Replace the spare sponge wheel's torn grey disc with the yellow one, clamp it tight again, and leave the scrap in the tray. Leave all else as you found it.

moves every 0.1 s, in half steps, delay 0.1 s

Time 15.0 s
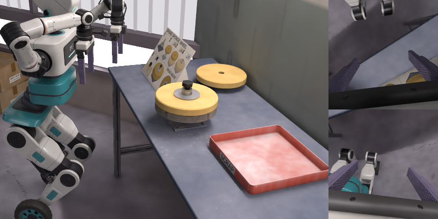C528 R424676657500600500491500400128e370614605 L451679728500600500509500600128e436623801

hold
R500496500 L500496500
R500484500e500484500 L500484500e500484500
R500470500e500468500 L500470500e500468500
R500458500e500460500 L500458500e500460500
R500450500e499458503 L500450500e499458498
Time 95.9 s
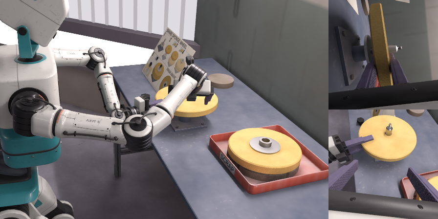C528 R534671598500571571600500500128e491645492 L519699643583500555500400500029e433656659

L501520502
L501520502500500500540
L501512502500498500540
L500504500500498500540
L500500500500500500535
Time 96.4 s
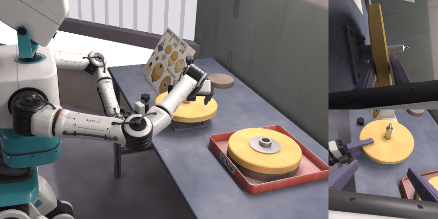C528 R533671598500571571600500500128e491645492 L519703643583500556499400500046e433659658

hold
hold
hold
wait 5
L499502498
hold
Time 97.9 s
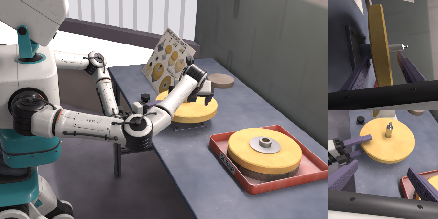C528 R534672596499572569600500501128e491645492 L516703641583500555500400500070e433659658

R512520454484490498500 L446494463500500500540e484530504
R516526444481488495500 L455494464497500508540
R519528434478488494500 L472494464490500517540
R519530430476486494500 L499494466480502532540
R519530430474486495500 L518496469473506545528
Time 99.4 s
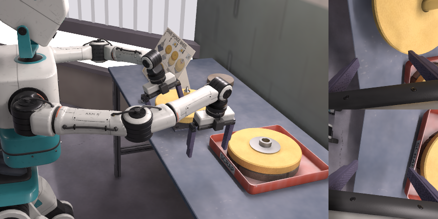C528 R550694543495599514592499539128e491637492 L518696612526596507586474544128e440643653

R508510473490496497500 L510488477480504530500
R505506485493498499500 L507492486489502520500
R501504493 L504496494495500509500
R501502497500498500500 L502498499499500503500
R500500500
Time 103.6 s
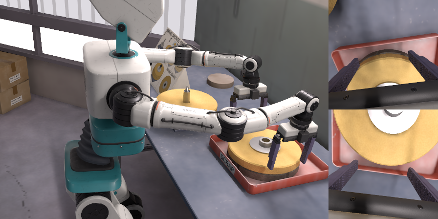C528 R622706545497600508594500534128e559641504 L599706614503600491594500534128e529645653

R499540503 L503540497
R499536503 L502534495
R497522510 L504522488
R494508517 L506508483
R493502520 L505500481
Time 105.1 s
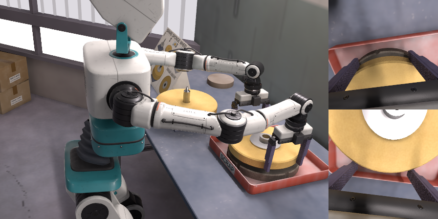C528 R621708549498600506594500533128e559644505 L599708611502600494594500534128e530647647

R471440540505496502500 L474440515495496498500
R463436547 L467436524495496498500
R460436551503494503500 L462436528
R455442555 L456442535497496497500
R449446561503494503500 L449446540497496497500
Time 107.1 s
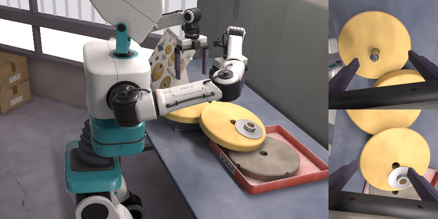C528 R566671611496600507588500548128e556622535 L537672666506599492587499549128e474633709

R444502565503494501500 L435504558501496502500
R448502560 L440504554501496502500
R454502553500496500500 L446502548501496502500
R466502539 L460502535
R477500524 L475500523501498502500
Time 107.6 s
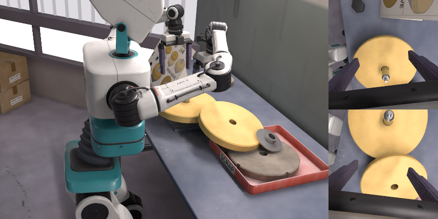C528 R554672626495600507586500552128e552622546 L522673679506600492585499552128e456635711

R489500511 L487500512
hold
hold
hold
hold
hold
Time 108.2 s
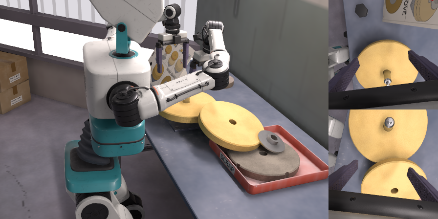C528 R552672628495600508586500552128e550621549 L520673681505600493585500553128e452635712

L499498498
hold
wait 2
R504500488503502501500 L516498485501512497460
R508502473506506500500 L534496467502526495460
R514504454509512501500 L556494447505540491460e563490496
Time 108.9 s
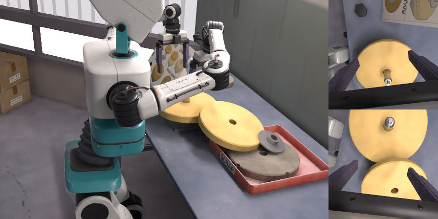C528 R552672627495600508586500551128e551622548 L521672680506600493587499549128e454635712

R517504439512514504500 L571490435508550488500e582486491
R518504428515516505500 L578488426507556486500e592484482
R521506418516520502500 L583490421507560486474
R522506416516520502500 L583492421509564485500
R523504418517520504500 L585494421509566484500
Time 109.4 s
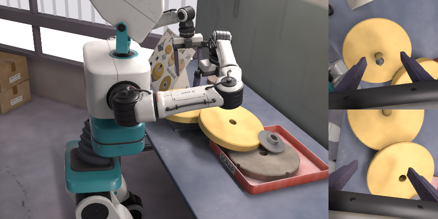C528 R557673609496598522593495538128e559626522 L540670662512599495599488503088e477632708

R523506418517520504500 L583502421509560485500
R523506418517520504500 L583508421511554485500e578492453
R522504416517520504500 L581518422514554486500
R522506416515520505500 L580524425514556486500
R523506418514520503500 L582528424514556486500
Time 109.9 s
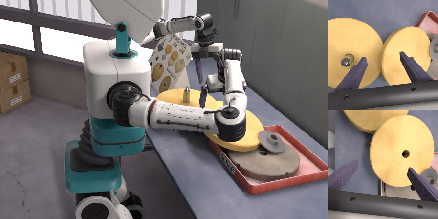C528 R564675586499592539598493518128e555635489 L563671640522598496582480447085e501630695

R523504418516520502500 L582528426516556485500
R522504416517520504500 L580528427518556486500
R524504415517520504500 L580528427518556486500
R525504417516520502500 L580530427520556485500e548498427
R523504418516520502500 L580532427521556487500
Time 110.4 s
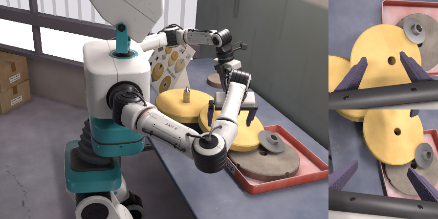C528 R570676563506585552600495497128e537641462 L586679619530595497539485409085e518632677

R523504418516518502500 L580530427521556487500
R522504422516518502500 L580532427523554487500
R520504436514516503500 L576532431521548487500
R516502448510512503500 L566530439519544488500
R510502466504508500500 L552524458515532490500
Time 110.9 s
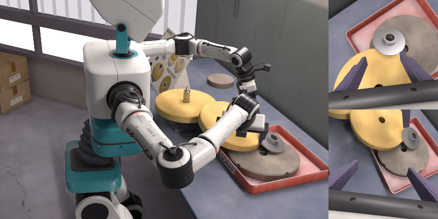C528 R576677542514576563598499479128e515640446 L607688598538592499487504401085e529633653

R506500483503504501500 L534514473508520493500
R501500493503502501500 L517506489503510497500
L506504500
hold
hold
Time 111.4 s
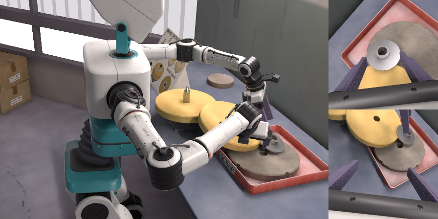C528 R578677536516574565597501475128e511639444 L615691591542591499470513405085e531635643

L510516503
L520530503497496499500
L524538501497494499500
L522536502498494501500
L518532501
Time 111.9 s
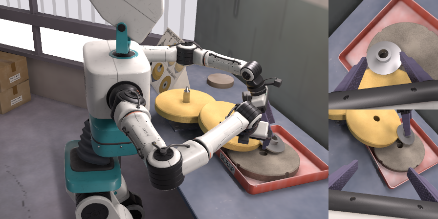C528 R578677536516574565597501475128e511639444 L619697592543590499473511405085e532638640

L516526502
L513524501
L511522500
L510522498
L510520498
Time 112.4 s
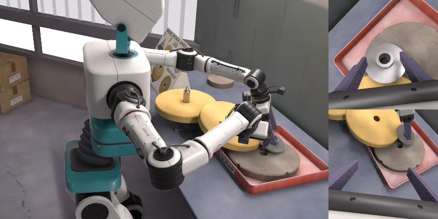C528 R578677537516574565597501475128e511639444 L623704592542591499474511404085e532642634

L506512500
L502504499499500498500
hold
L501500502500500500460
L500500500500500500460
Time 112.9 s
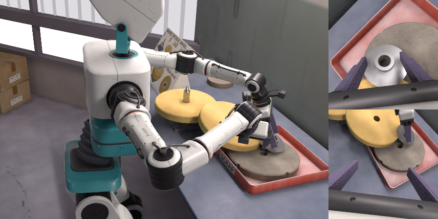C528 R578677537516574565597501475128e511639444 L624707592543590499474511404085e532644633

L499498498500500500460
hold
hold
L500500500500500500470
hold
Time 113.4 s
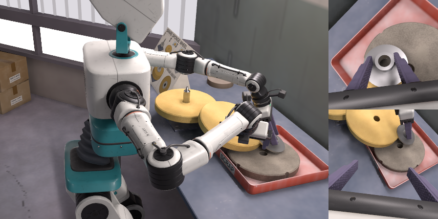C528 R578677536516574565597501475128e511639444 L624707592543590498474511404047e532644632

hold
hold
hold
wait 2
L500486500
L500472500
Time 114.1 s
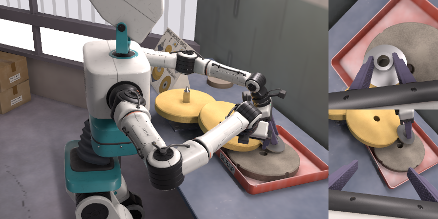C528 R578677536516574565597501475128e511639444 L624707592543590499474511404047e532644633

R500500500 L497462499
L493460499
L488452496e502470514
L480444493e499462520
L475440493
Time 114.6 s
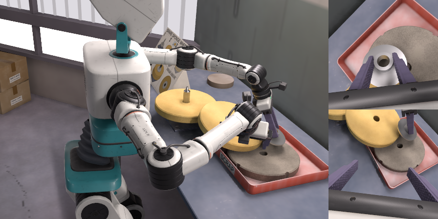C528 R578677537516574565597501475128e511639444 L623697592543590498474511404047e532639635

L475442493
L482452492
L487468494
L493484499
L498494501
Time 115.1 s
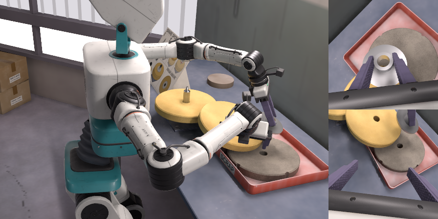C528 R578677536516574565597501475128e511640444 L617684590543590499474511404047e531631639

hold
hold
B498500500
B491500500
B479500500
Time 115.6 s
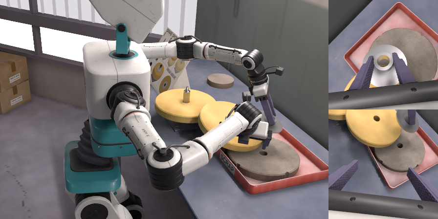C528 R578677536516574565597501475128e511640444 L617684590542591499474511404047e531631639

B464500500
B452500500
B445500500
B443500500
B446500501
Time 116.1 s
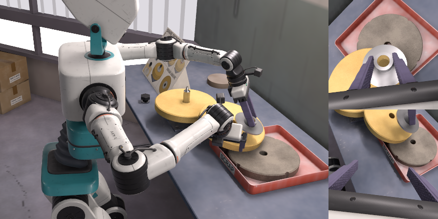C528 R555677531516574565597501475128e490640440 L594684584543590499474511404047e511631634

B452500501
B463500500
B476500500
hold
hold
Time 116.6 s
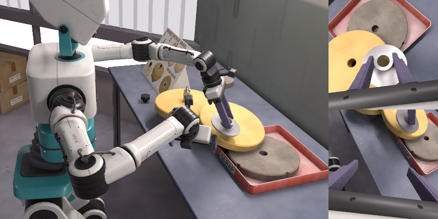C528 R534677526517574565597500475128e467640434 L573683579543590499474511404047e488631629

hold
hold
hold
hold
hold
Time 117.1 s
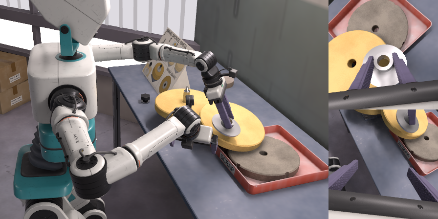C528 R535677526516574565597501475128e468640434 L574684580543590499474511404047e488631629

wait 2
R501498519506494493460 L490494517499498498500
R502496542512488487460 L480488536499496496500
R501494566516482481460 L469480558498494494500
R499492584522478474500 L458474573498492494500
R496488592527478470460 L452472584497490493500
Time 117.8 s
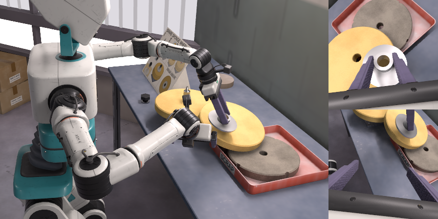C528 R535676535517567572598493483116e470641435 L570681587546589499477511403047e486630640

R493482595531480466462 L452470588495490493500
R492480598532482461500 L452470588497490493500e452488595
R494478597533488459500 L452470588497488493500e448488586
R494476597534494456500 L450470589497488493500e442494581
R497476590532500457500 L453472586498490494500e441498573
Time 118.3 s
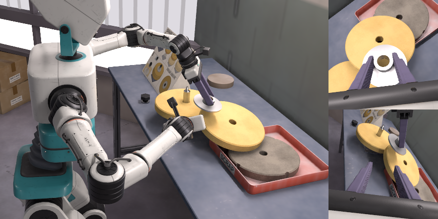C528 R534672562520538590593464495056e477648439 L556673610553585501488509401047e474628668

R503482566523504467500 L464478566498492494500e451498554
R506490541516506476500 L477484544499494496500
R505492533514508481500e528486517 L481486533499496498500
R504494531510508483500e535464516 L481486533499496498500
R506492530510508481500e537468522 L481488538499496496500
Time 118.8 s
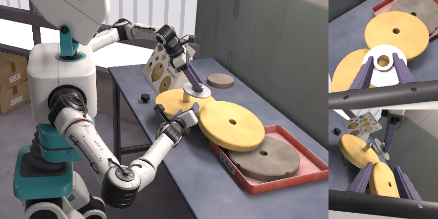C528 R534668579530511595578441482056e485654446 L547668627557582503495507400047e461628682

R510498537512516476500 L473484550498494494500
R522504543511528470500 L462476567498492494500
R528520543504538468500 L456472583497490493500
R531534533496546469500 L453470588497490493500
R529550523488548475500 L451472587497490493500
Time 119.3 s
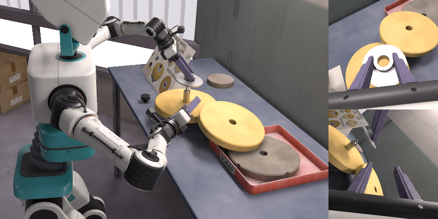C528 R538668589549492587556426462056e499652459 L538663643562579505502505400047e446629692

R525562514480548482500e539548592 L451470587496490491500
R514568503471548488500e530544591 L452470588496490491500
R503574497463544493500e519544585 L452470588497490493500
R495572493462536498500e510540574 L455472581497490493500
R493560492466528501500e506532562 L460476572500490494500
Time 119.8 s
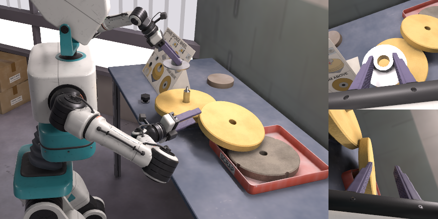C528 R543686593580498560524410464056e508665483 L524655667567573508511501401047e420632700

R490546491471522503500e503522546 L472482552500492494500
R489534494479514502500 L482488531
R492518497488508503500 L491494515
R497506497
hold
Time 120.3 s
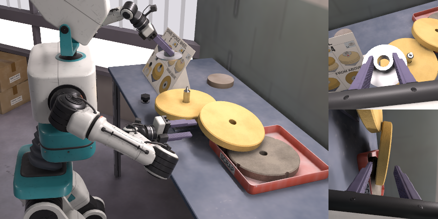C528 R540697591589511544520404483056e509671495 L517651680570571511517499401047e408634701

hold
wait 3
L502498499
hold
hold
R503500501
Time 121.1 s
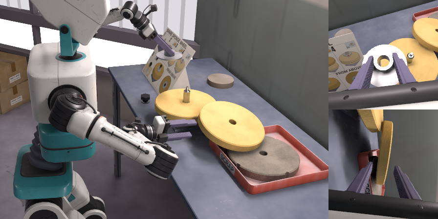C528 R540697591589512544521404483056e509671495 L517651680570571511517499401047e408634701

R518502508
R534504514
R539506517
R539504517
R535504516e506488510
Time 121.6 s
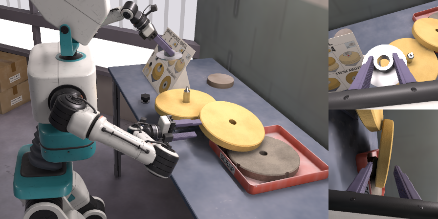C528 R546698593589512543521404483056e509670496 L517651680570571511517499401047e408634701

R532504515
R532504515
R532504515
R528504515
R524504512
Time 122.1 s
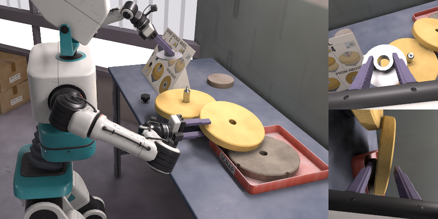C528 R556699598589511543521404483056e510669499 L517651680570571511517499401047e408634701

hold
R504500500
hold
R500498500500500500468
hold
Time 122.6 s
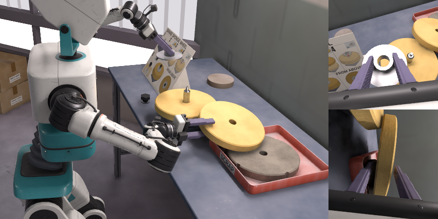C528 R559700600589512544521404483056e510668500 L517651680570571511517499401047e408634701

hold
hold
hold
R500500500
R500498500500500500500
